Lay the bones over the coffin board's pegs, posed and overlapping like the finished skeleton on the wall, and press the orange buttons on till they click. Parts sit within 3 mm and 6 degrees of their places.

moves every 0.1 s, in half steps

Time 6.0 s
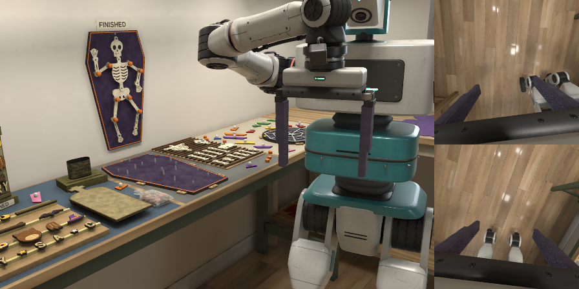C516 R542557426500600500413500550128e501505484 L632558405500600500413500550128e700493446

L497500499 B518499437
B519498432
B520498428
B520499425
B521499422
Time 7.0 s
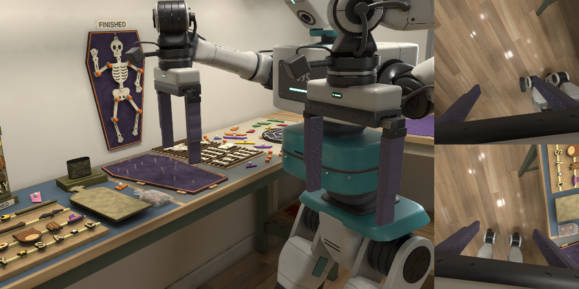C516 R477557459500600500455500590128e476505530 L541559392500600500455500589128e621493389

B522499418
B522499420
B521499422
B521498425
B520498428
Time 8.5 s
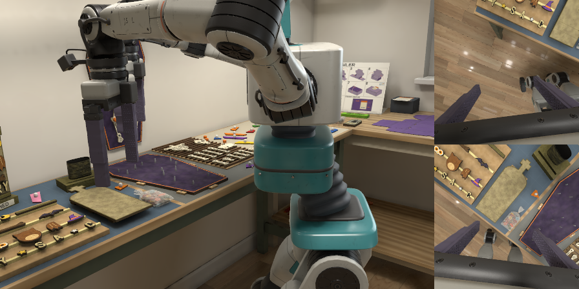C516 R441557527500600500517500599128e483505587 L453559436500600500517500599128e511493387

hold
hold
hold
hold
hold
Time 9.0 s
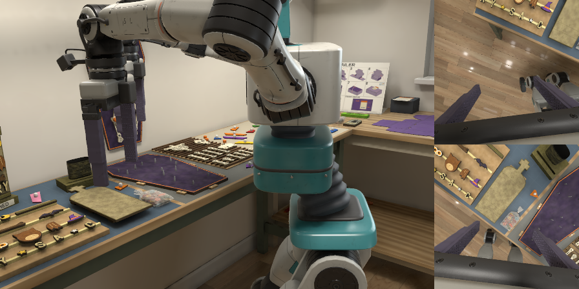C516 R441557528500600500518500598128e483505588 L452559436500600500517500598128e510493387

R498494513497506499500
R496486527493512499500
R496470556484524499500
R497456581475536500500
R504446597467546497500
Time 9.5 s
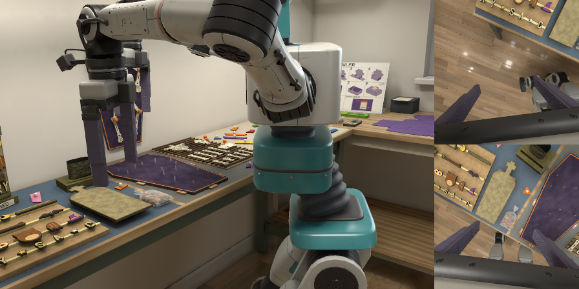C516 R440549542499599485539514591128e488505602 L452559436500600500517500598128e509493387

R512442600463550494500
R522440594458548493500
R532438587455548492500
R540436581452546491500
R546434571450544490500e604530586
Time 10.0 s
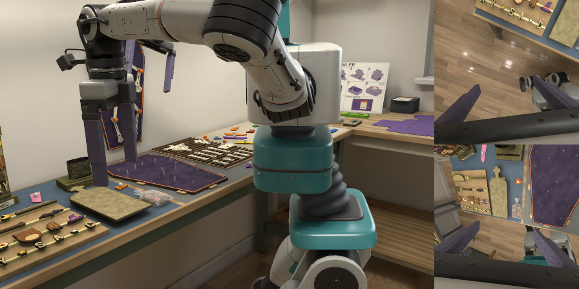C516 R448532566489584448575542552128e509512631 L452559436500600500517500598128e509493387

R552430561445542490500e612532575
R558424555440540489500e617536563
R561416552436538486500
R563410546432536486500
R566402544427532486500
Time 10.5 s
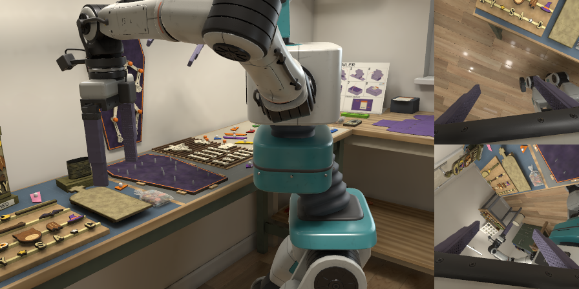C516 R465509580470544415589545492128e543521647 L452559436500600500517500598128e509493387

R565392547425528485500
R564386552422526485500
R562384558417522485500
R559382569415518484500e613512479
R553384580414516482500e599516473
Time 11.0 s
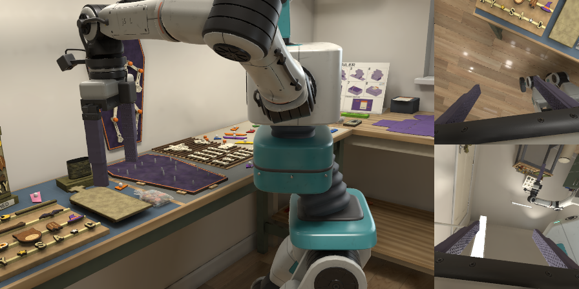C516 R480481594453488413587513451128e577526646 L452559436500600500517500598128e509493387

R547392593412512483500e586518471
R541402605412510483500e573520466
R533420618411508481500e562522467
R524438627411506481500
R514460630413504480500
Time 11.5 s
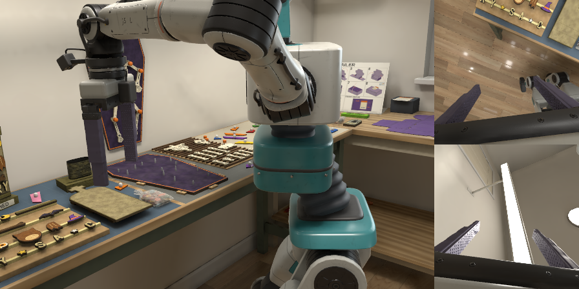C516 R491456628437436457577450461128e597531637 L452558436500600500518500598128e509493387

R504482633412502478500
R495508633413500476500
R488532628413498476500
R480558617414496473500
R473580603414494470500
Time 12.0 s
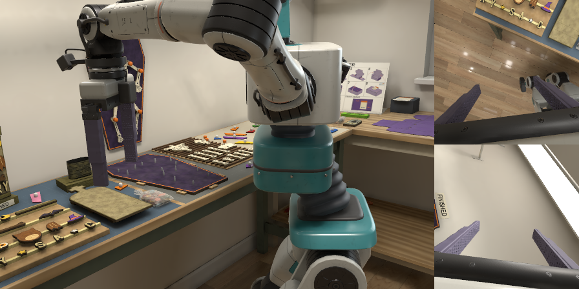C516 R489462659423437506563424512128e605535630 L452559436500600500517500598128e509493387

R469598587416492469500
R465616563416490469500
R464632539417488467500e491544500
R464638517417484467500e494520501
R466644491417482467500e504492498
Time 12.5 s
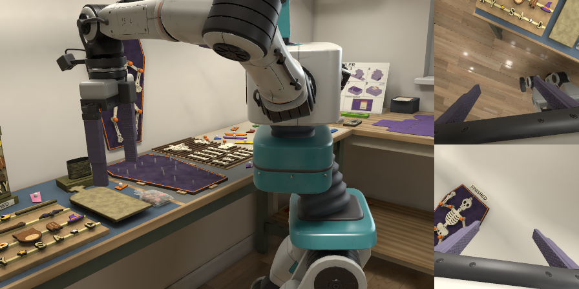C516 R478498674406484531534449579128e605541629 L452559436500600500517500598128e509493387

R471642466419480466500e506482499
R477628447425480469500e503486501
R481604438436480473500e494492505
R487570450456484480500
R495538469474490489500
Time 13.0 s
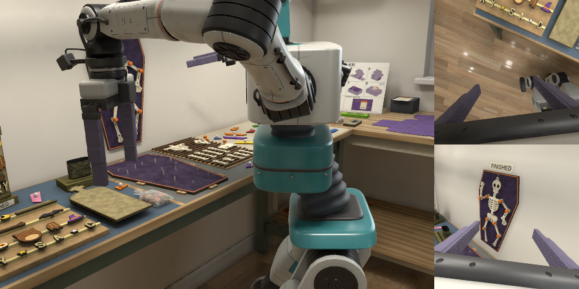C516 R473526661403520513512497599128e606538629 L452558436500600500518500598128e509493387

R499516485488496495500
hold
hold
hold
R494508497501500497500
R486518487499502494500
